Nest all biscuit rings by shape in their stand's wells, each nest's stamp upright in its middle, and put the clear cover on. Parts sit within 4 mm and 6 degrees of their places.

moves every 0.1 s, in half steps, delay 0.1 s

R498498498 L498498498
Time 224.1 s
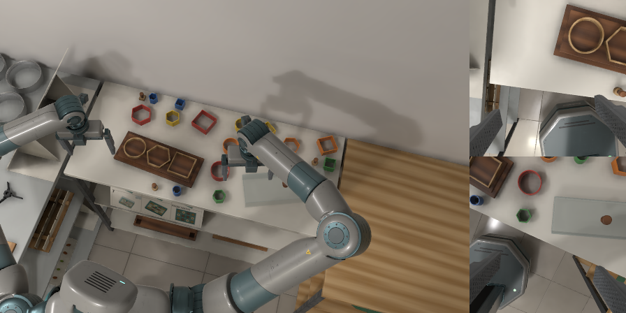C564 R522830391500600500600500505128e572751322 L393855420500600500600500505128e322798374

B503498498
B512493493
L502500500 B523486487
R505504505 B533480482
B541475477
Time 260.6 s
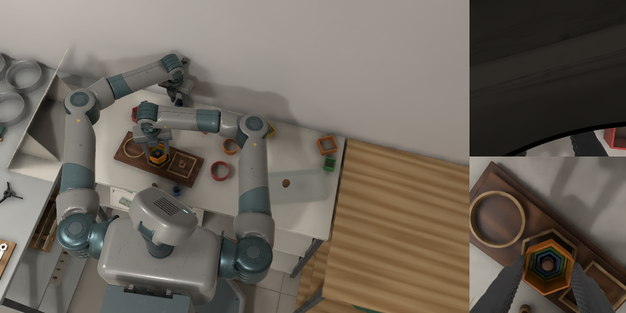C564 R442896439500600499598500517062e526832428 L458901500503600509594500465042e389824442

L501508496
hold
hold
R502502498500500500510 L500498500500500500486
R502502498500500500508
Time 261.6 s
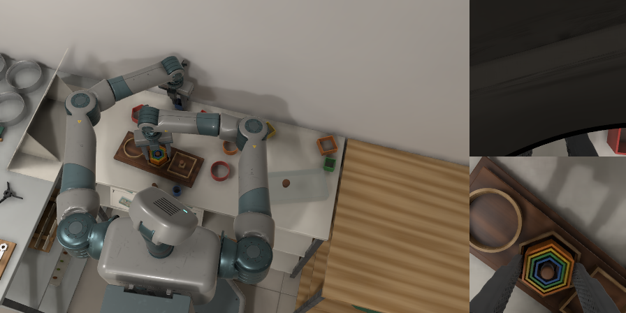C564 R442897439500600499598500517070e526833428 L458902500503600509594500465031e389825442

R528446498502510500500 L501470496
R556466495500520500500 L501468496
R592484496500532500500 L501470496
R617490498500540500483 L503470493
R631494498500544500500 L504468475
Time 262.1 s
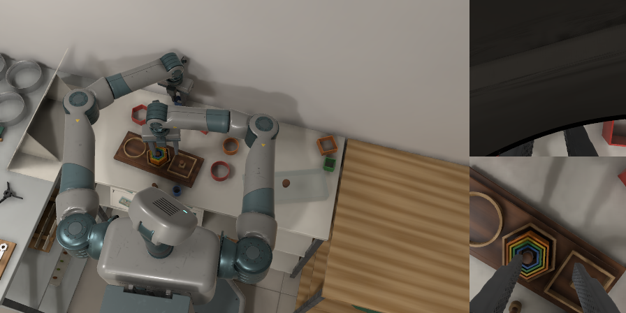C564 R455889439500600500600500501053e539829428 L458897499503600509594500465031e388822442

R635494495498546500500 L506464450
R637494495498546500500 L507460418
R635494495500548500500 L509462391e458476492
R635496495500548498500 L511466375
R635496495500546498500 L512472369
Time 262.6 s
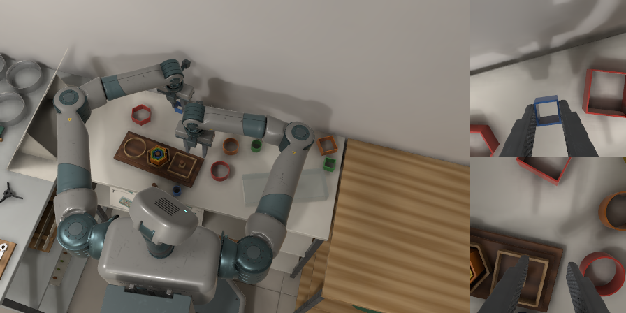C564 R484889438499600501594501466053e567830420 L460889483503599510594501465031e380817441

R635498495498546498500 L512476367
R635498497498546500500 L514480366
R635498497500548500500 L513484364e491488497
R635498497500546498500 L513488364
R635498495500546498500 L513494364
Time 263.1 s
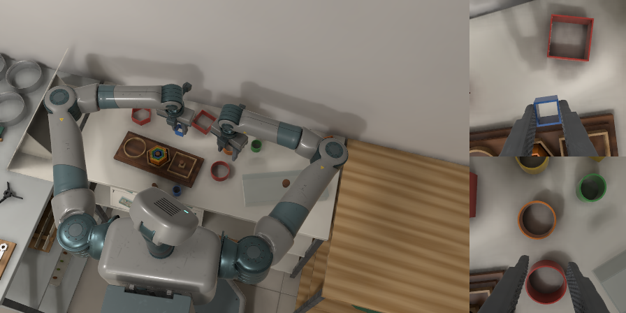C564 R516889438499600500575500434053e592830405 L463885452503599510594501465031e376814440

R635500495500546498500 L512500367
R635500495500548500500 L510504383
R635502497500548498500 L507506404
R633502497500546498500 L505504439
R633502497500546498500 L501502467
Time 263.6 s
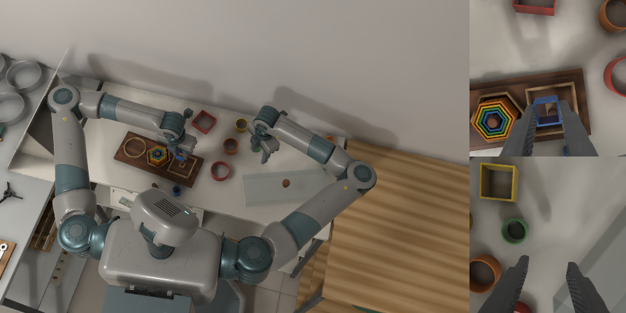C564 R543889438500600500550500414053e610829386 L465886432503600509594501465031e380815441

R633502497500546500500
R633504497500546500500 L499500496
R633504495500546498500e543486424
R633504495500548498500
R633504497502548498500
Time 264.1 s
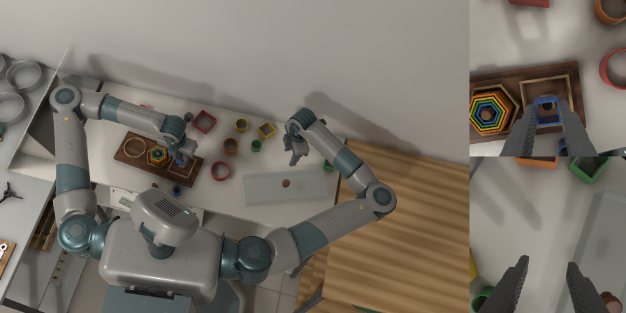C564 R572890437499600500517500402053e621827368 L465886431503600509594500465031e380815441

R633506495502546498500
R633506495500546498500
R629506496500546498500
R609518497500540498500
R583526497502530498500
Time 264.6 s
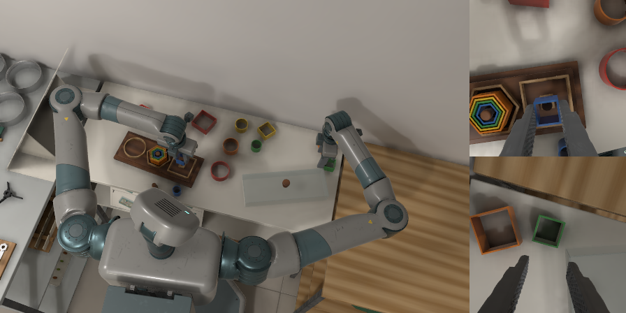C564 R600893437499600499483499401053e626827356 L465886431503600509594500465031e380815441

R548524499
hold
R506502499
hold
R498496498500502500500
hold
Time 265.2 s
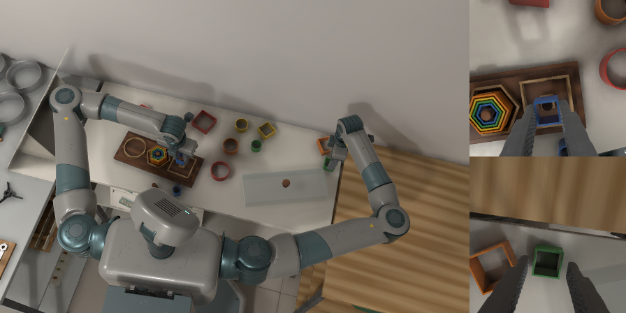C564 R606896437500600500476500403053e627827354 L465886431503600509594500465031e380815441

hold
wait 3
R496496499 L496500499
R494496499
hold
hold
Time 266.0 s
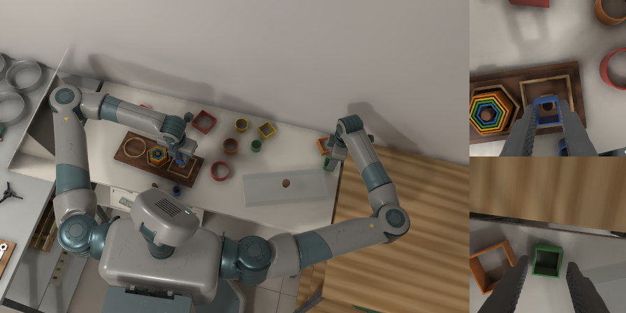C564 R606896437500600500476500403053e627827354 L465886431503600509594500465031e380815441

R498498498
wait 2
R498508498 L497510496
R500520498 L495524495
R500530498 L495546495
R500532498 L498560498
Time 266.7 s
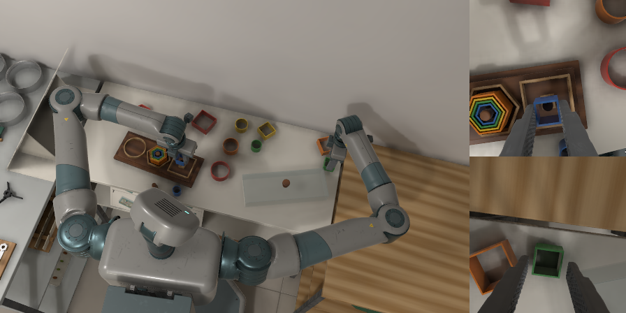C564 R606899437500600500476500403053e627828354 L465890430503600509594500465031e380818441

R498526498 L498554498
R498518498 L498536498
hold
hold
R498498498
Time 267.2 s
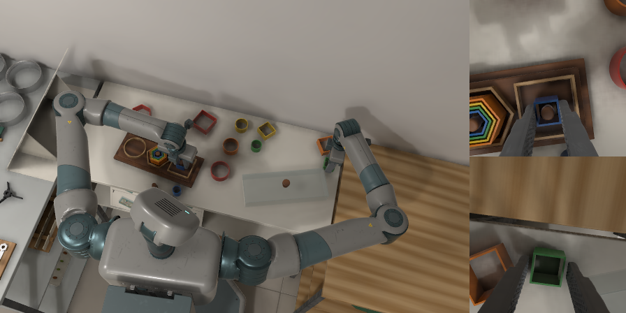C564 R606903437500600500476500403053e626830354 L465897430503600509594500465031e380823441

R498498498500500500486 L498500498500500500510
L498500498500500500508
hold
hold
R498492498500500500496 L500494498
R498468498 L500470498
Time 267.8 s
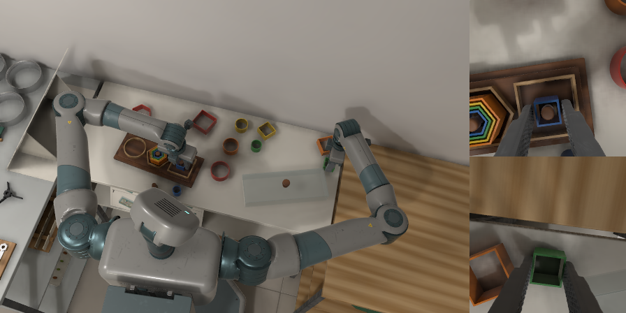C564 R606903437500600500476500403042e626830354 L465898430503600509594500465039e380823441

R498438498 L495446497e496462501
R498416498e501480504 L479446483498498500500e483460497
R498412498e501468506 L460466466496496501500
R498438498e499478508 L437490445494496501500
R498466498e499486506 L421504433492494501491
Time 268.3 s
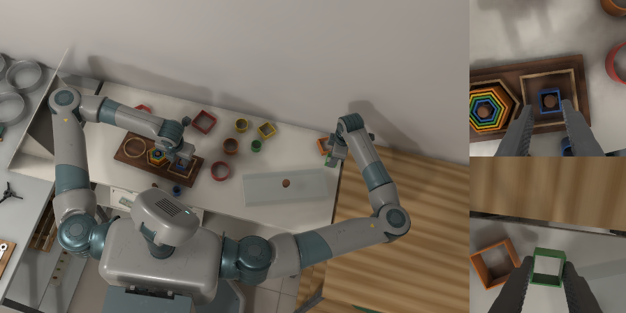C564 R606890437500600500476500403042e627824354 L461890427502600508594500467039e375817439

R498488498e499498504 L413514424490494504500
L413522422490494504500
L422524431490496504500
L437522445492496503500
L460514466
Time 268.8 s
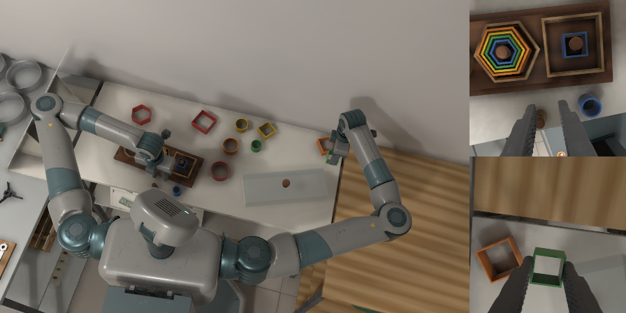C564 R606887437500600500476500403042e627824355 L444893412501600502595500470030e361821434

hold
L493500493
hold
hold
hold
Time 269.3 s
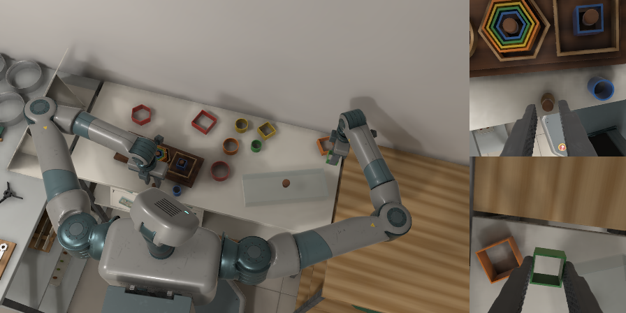C564 R606887437500600500476500403042e627824355 L440895409500600500596500471030e360822433

L498508498
L498518498
L498530498
L500536498
L500532498
L500522498
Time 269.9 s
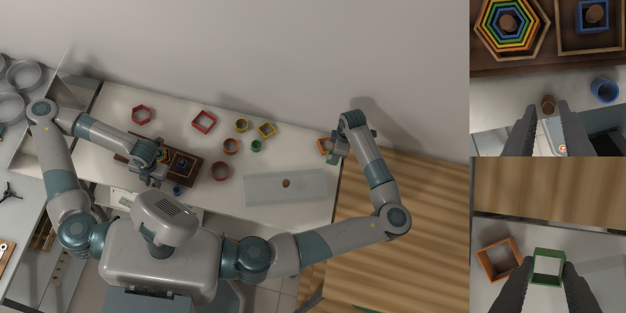C564 R606887437500600500476500403042e627824355 L440901409500600500596500471030e360826433

L498512498
hold
hold
hold
L498498498500500500482
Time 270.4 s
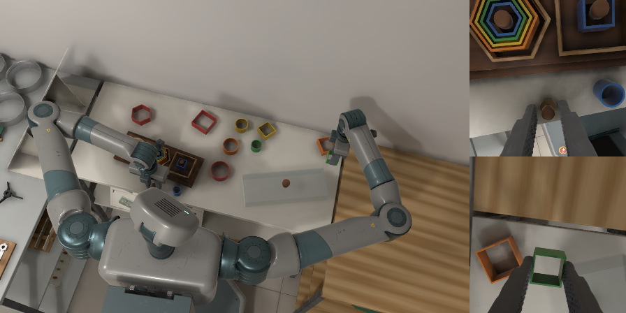C564 R606887437500600500476500403042e627824355 L440902409500600500596500471030e360828433

hold
hold
hold
R483496497500494500500 L500482498
R457494497500488500500 L500454498500500500496
R424492496502478500500 L493438509
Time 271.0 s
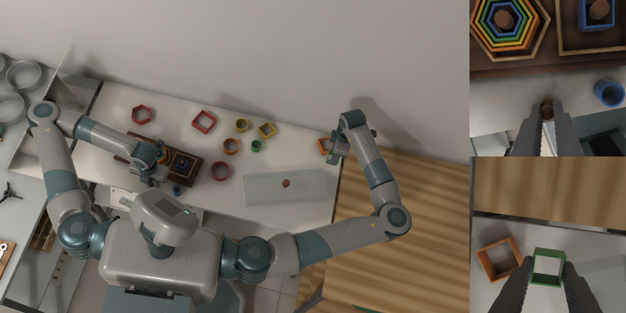C564 R605887437500600500477500403042e627824355 L440901409500600500596500471016e360826433

R394490494500470500500 L482444527
R375490493500464500500 L466456554
R365490493500460500500 L453464576
R363490491500460500500 L444472594e431470458
R363490491498460502500 L439480603
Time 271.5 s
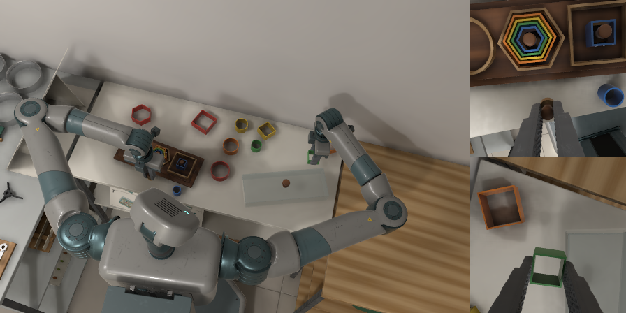C564 R581886436500600500501500400042e623826364 L435890419500600499596500471016e349818428

R365492491498460502500 L437490605502500500500
R365492493500460502500 L438498607
R365492491500460500500e450504585 L441502600
R365494491500460500500e445504588 L448504585
R365494491500460500500e437504591 L463504560
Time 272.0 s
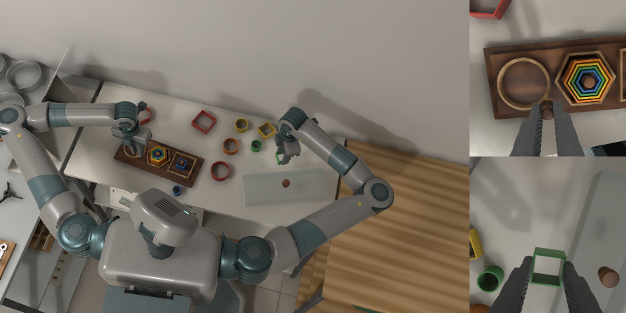C564 R552885435500600500531500405042e614827381 L422889441500600499596500471016e339816421

R365496493500460502500e429506592 L479502532
R365496493500460502500e425506591 L492500511
R367498490500460502500
R365498491500460502500
R365500491500460500500
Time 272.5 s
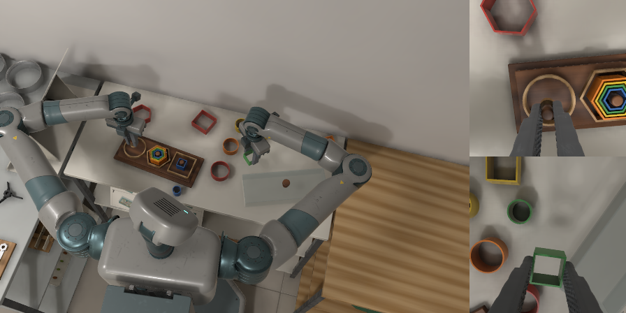C564 R523884433500600500558500418042e598828400 L418890447500600500596500471016e338817420

R365500493500460500500
R367502492500462500500
R367502490500462502500
R367502490500460502500
R367502490500460502500
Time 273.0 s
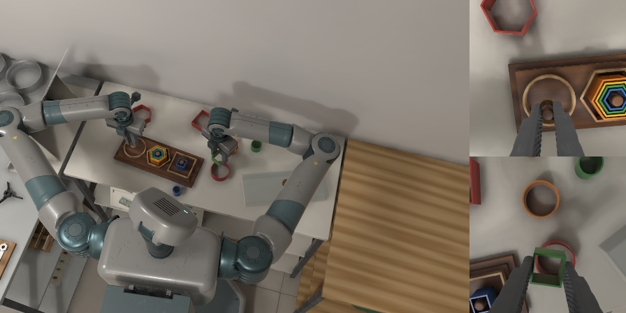C564 R494885432500600500579500438042e574830417 L418890447500600500596500471016e338817420

R367502490500460502500
R377504491500464502500
R394504492500468502500
R424502494500476502500
R459500496
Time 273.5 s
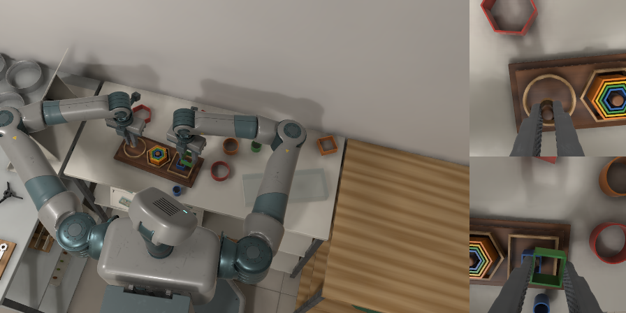C564 R466886430500600499593500464042e550830426 L418890447500600500596500471016e338817420

hold
hold
hold
hold
hold
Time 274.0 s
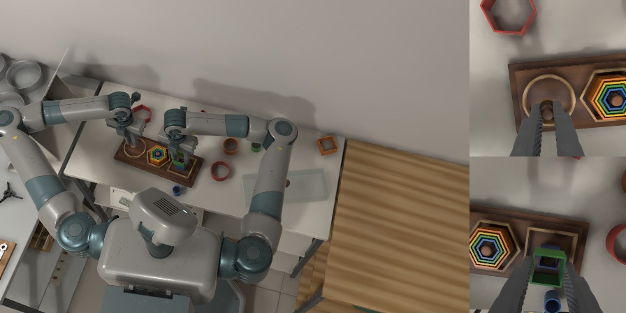C564 R464886430499600499594500466042e548830426 L418890447500600500596500471016e338817420

hold
R504500497 L504498499
R506500497 L506498499
hold
hold
hold
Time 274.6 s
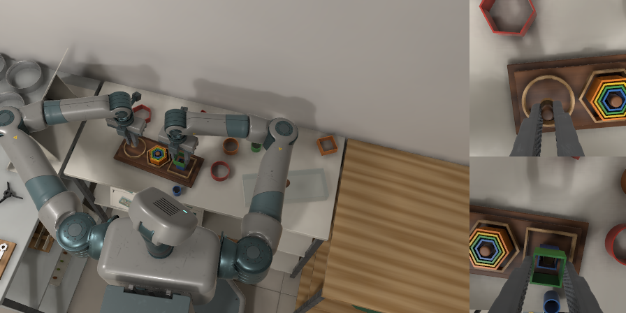C564 R465886430499600499594500466042e549830426 L419890447500600500596500471016e339817420

hold
R502510498 L501500496
R504524497 L501506494
R504546497 L501522494
R502560498502500500500 L501536496
R502554498 L502536498
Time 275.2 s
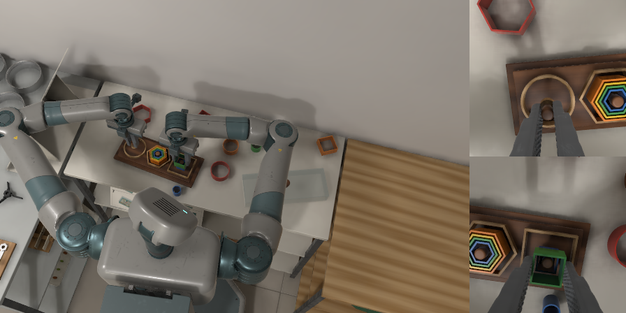C564 R465893430500600500594500466042e549834425 L419893447500600500596500471016e339819420

R502536498 L502526500
L502512498
R502506498500500500510 L502504498500500500513
R502500498500500500508 L502500498
hold
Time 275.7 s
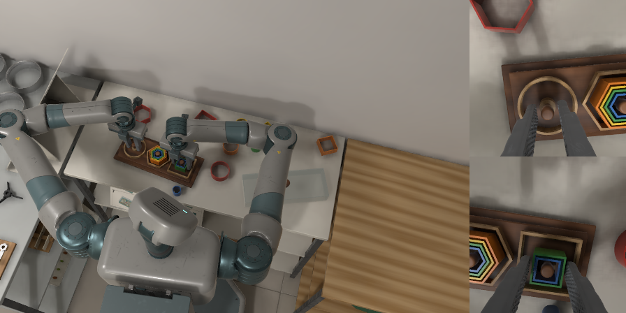C564 R465898430500600500594500466050e549837425 L419897447500600500596500471029e339821420

hold
R502492498 L502494498
R502470498 L502472498
R504446499 L505450495
R524448508500504500500 L521450479
R548466523500510500500 L540466457
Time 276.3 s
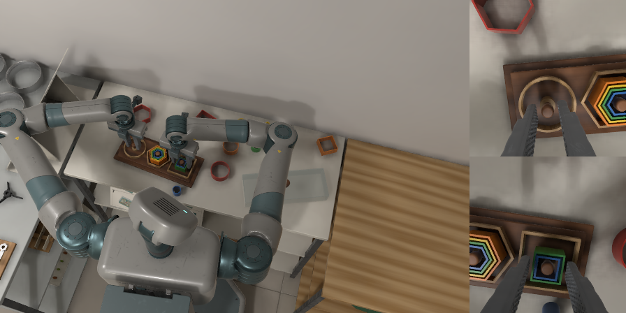C564 R465892431500600500594500466050e550833425 L419892447500600500596500471029e339818421

R579484538500516500500 L565480435e545490531
R601492549500520500513 L583486420500500500513e563490543
R614496553500522500500 L593494411e579496550
R616498555500524500500 L596502404e589504553
R616500557500524500500 L596512402e600512555
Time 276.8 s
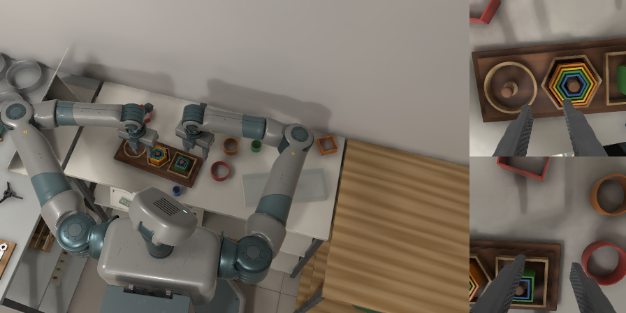C564 R486889441500600500588500452063e568831419 L436889430500600500596500471042e352816429

R614502557500524500500 L594518404
R616504557500524500500 L595522406
R616506555502524498500 L593526409
R614508555502524498500 L580524419
R612510557502522500500 L564520433
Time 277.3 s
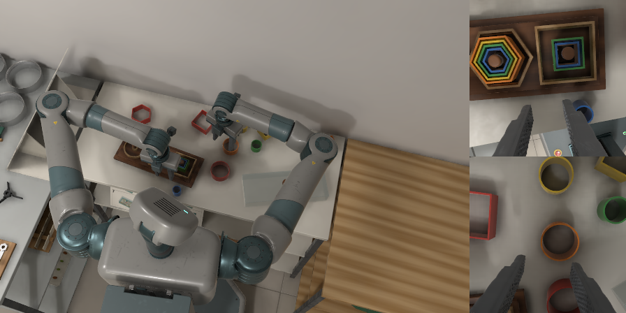C564 R508891452500600500579500439063e584831411 L455893412500600500596500471042e378821440

R612512557500522500500 L540512457
R612514557500524500500 L519506479
R612514555502524498500
R610514556502524498500
R596512548502520498500
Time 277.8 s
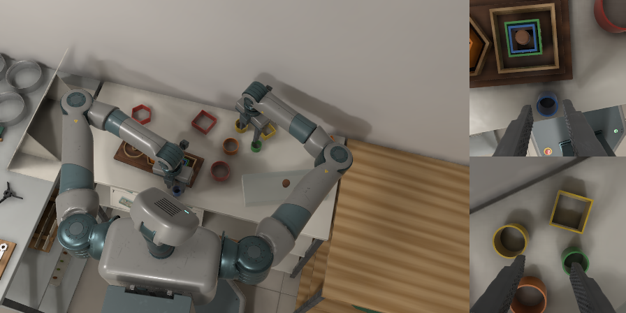C564 R533894465499600499567500426063e593831404 L462896406500600500596500471042e386823442

R579510538502516500500
R550506523502510500500
R524502510
hold
hold
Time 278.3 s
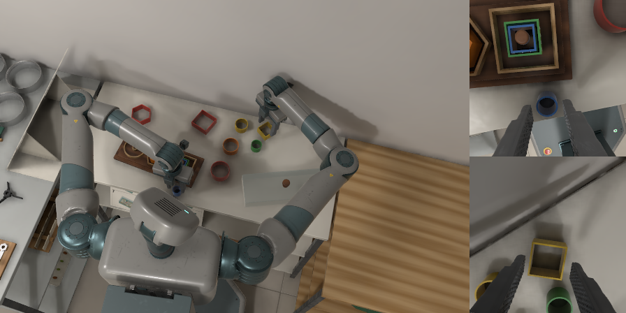C564 R546896472499600500560500420063e595831402 L462896406500600500596500471042e385823442

hold
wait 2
R496496499 L498500498
hold
hold
L498498498
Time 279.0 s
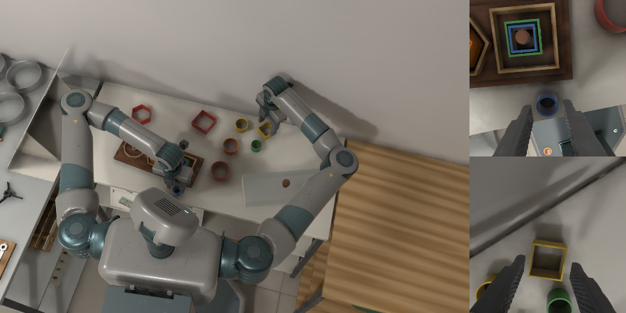C564 R546896472500600500560500420063e595831402 L461896406500600500596500471042e385823442

L498498498
R498498498
hold
Le500486500
Le504460501
Le508442501
Re495496505 Le510434498
Le510438498
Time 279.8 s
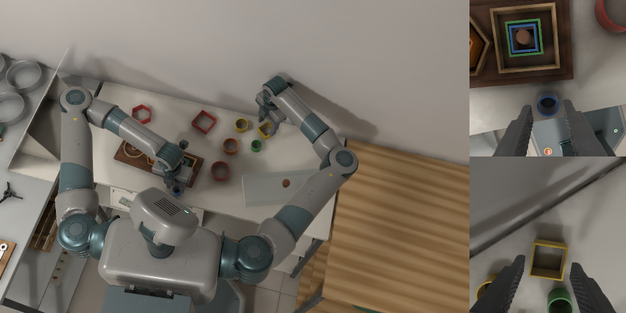C564 R545896472500600500560500420063e595832402 L461896406500600500596500471042e386815442

hold
hold
hold
hold
R500508498 L498510498
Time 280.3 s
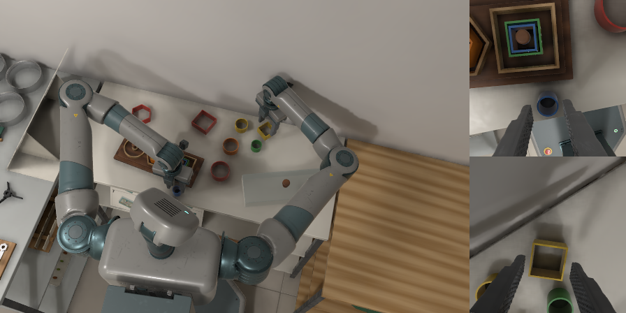C564 R546896472500600500560500420063e595831402 L461896406500600500596500471042e387810442

R500520498 L497522496
R500530498 L497532496
R498532500 L500532498
R498526498 L500526498
R498518498 L500518498
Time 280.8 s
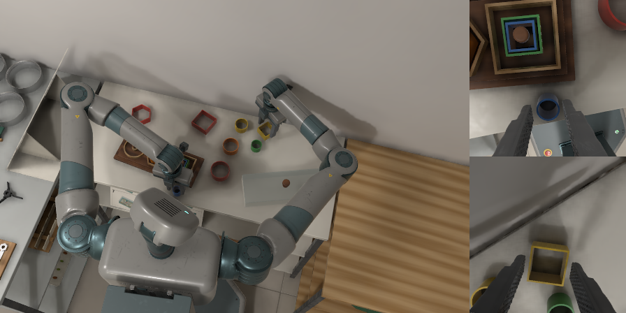C564 R546901472500600500560500420063e595834402 L461901405500600500596500471042e388815442

hold
R498502498
hold
R500498498500500500486 L498500498500500500486
hold
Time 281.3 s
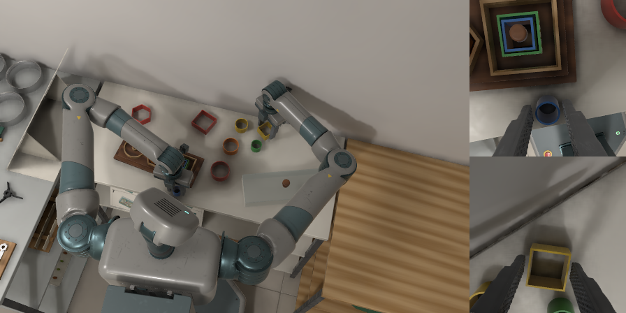C564 R546903472500600500560500420063e594835402 L461903405500600500596500471041e388816442

hold
R498498498
R498494498 L500494498500500500496
R498470498500500500496 L500470498e502472498
R495444497 L496446503e495452495
R478436487500496500500 L482438515
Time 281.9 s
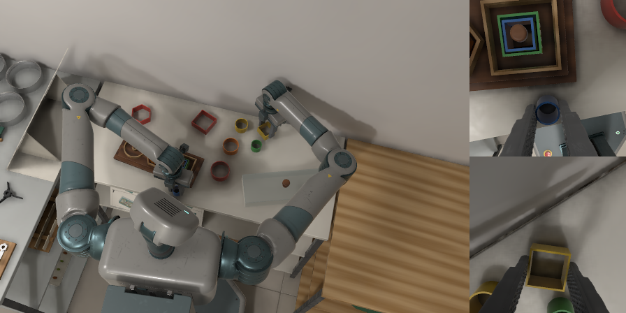C564 R546901472499600500560500420052e595833402 L461900406500600500596500471031e388812442

R456446475500490498500 L463446532
R425458461500484498500 L438454556
R403464450500480500500 L419456575
R390470444500478500500 L408458587
R385474439498478500500 L405464590
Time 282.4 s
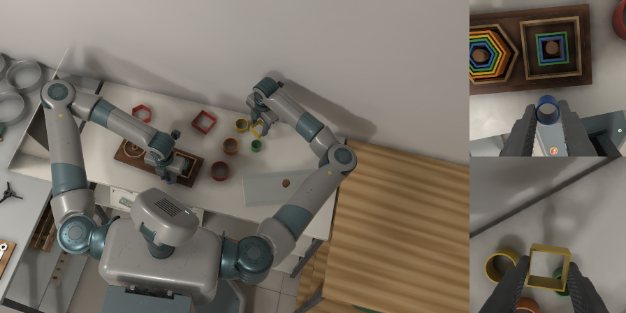C564 R533891465500600501567500426052e592829405 L451889416500600499596499471031e367804436

R383480439498478500500 L403474592
R383482439498476500500 L403484592e399498447
R385484439500476502500 L401494594e413500449
R385486437500476502500 L403498592
R385490437500476500500 L413504580
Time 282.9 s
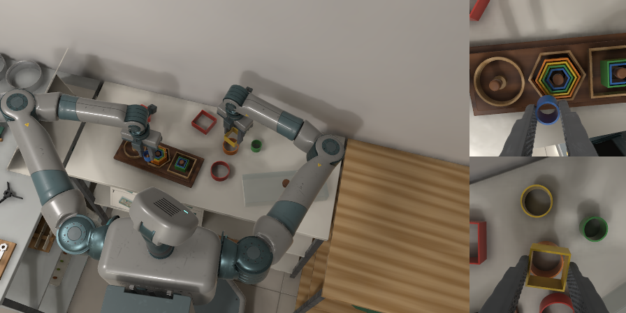C564 R508886453500600501579500439052e581828413 L430885436501600499596499471031e345803424

R385492437498476500500 L431506565
R385492439498476500500 L458506541
R385494439498476502500 L481502519
R385498439500478502500
R389502438500478502500
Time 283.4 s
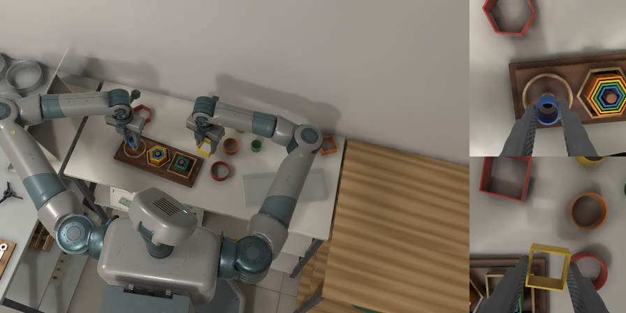C564 R483885440500600500589500454052e562829422 L418886447500600499596500471031e339805420

R402504444500480500500
R420504456500482500500
R451502471
R477500485
hold
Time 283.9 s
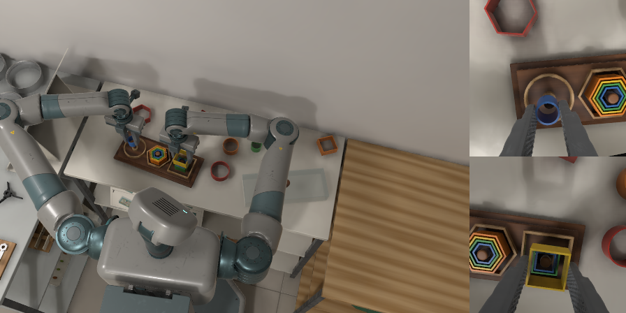C564 R464886430501600500594500465052e548829426 L418886447500600500596500471031e339805420

hold
hold
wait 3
R504498497 L504496497
hold
R504498497
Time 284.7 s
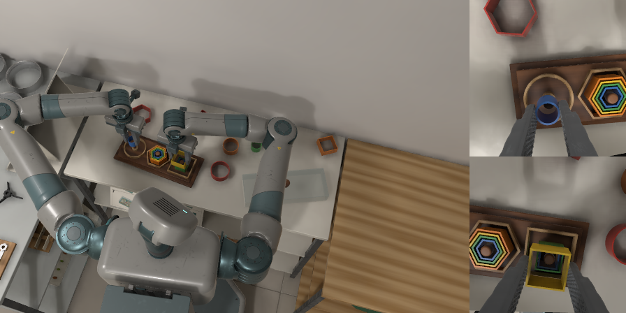C564 R464886430500600500594500465052e548830426 L419886447500600500596500471031e339805420

hold
hold
R504510499 L503510495
R506526499 L503524495
R506548499 L503546495
R504562497 L502560498
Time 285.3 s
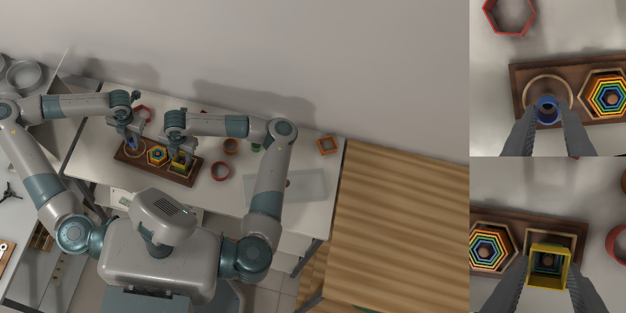C564 R465890430500600500594500465052e549832426 L419890447500600500596500471031e340807421

R502554498 L502554498
R500536498 L502534498
L502514498
R501504496500500502510 L502504498502500500510
R501502496500500500508 L502502498500500500508
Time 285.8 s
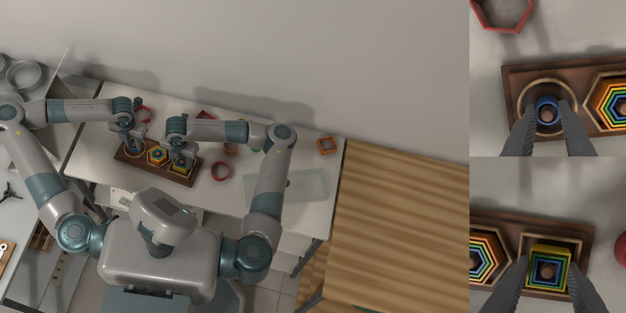C564 R465897431500600500594500465052e549837425 L419897447500600500596500471031e340811421

hold
R502498500500500500500
R502492498 L502492498
R502468498 L502468498e502480500
R506444499 L506444497e504466499
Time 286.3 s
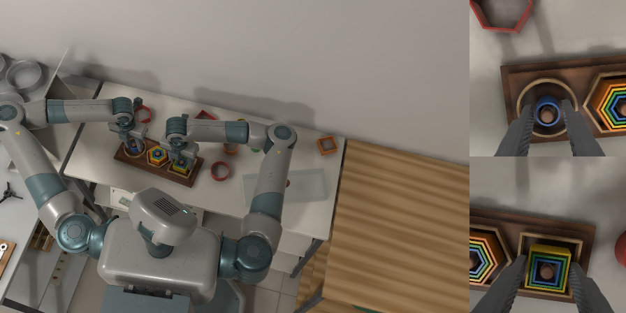C564 R465898430500600500594500465060e549836425 L419897447500600499596500471039e340811421

R527448504500504500500 L528448500
R556466509500510500500 L557466499
R591486514500518500500 L590484504
R617492520500522500513 L616490506500500502513
R631496522500524500500 L630494506e617492565
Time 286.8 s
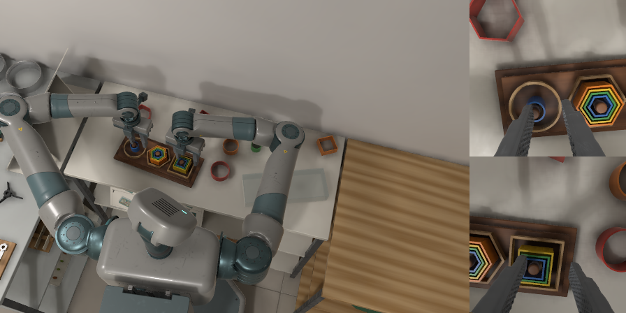C564 R475890433500600500591500459060e562832422 L429890448500600500596500471039e351806428

R635496523500524500500 L634496505
R635498521500526500500 L632498506
R633498522500526500500 L632498506
R633500524500526498500 L632500506
R633500524500526498500 L632502506e626504531
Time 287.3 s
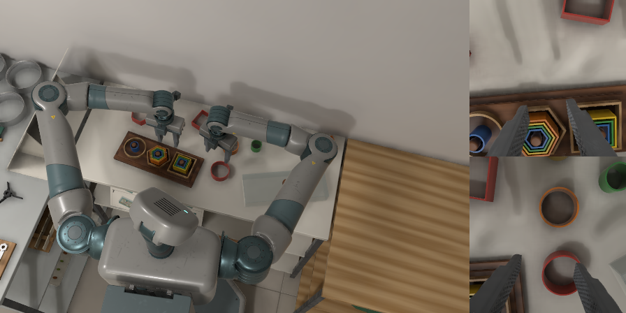C564 R507890439499600500581501441073e586831409 L460889450499600499596501471052e378806440

R633500524500524498500 L632504506
R633502524500524500500 L632506506502500498500
R633502524500524500500 L632506506
R633504524502526500500e566490431 L630508506
R631504524502526498500 L630508506
